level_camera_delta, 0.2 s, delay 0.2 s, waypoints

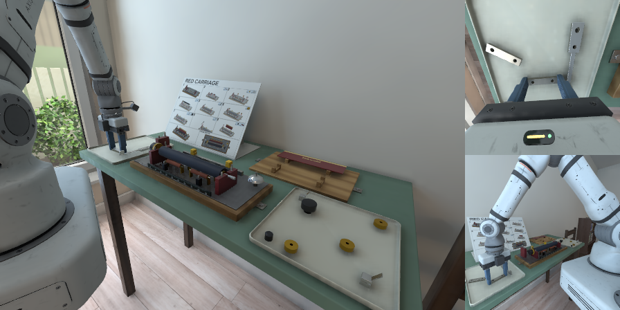R -421 290 755, 0 100 0, 85 0 -53, 60. Base. Camera 307, 1 37 93, 100 -4 0

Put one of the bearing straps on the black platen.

R500485500500500500490 B500500500
